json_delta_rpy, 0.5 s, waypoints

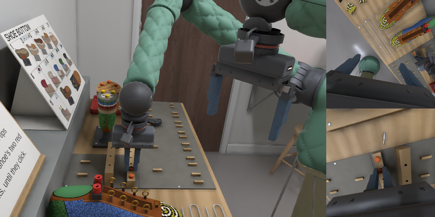R 731 -424 36, 0 0 -100, 75 -66 0, 13. L 769 -116 318, 0 0 -100, 0 -100 0, 110. Camera 1215 81 524, -70 -59 -40, -67 73 10

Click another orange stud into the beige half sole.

{"right": {"position": {"x": -2.3, "y": -0.9, "z": 25.9}, "rotation": {"roll": 0.2, "pitch": 0.1, "yaw": 0.0}, "grip": 0.00}, "left": {"position": {"x": 0.2, "y": -0.2, "z": -0.2}, "rotation": {"roll": 0.0, "pitch": 0.0, "yaw": -0.1}}}
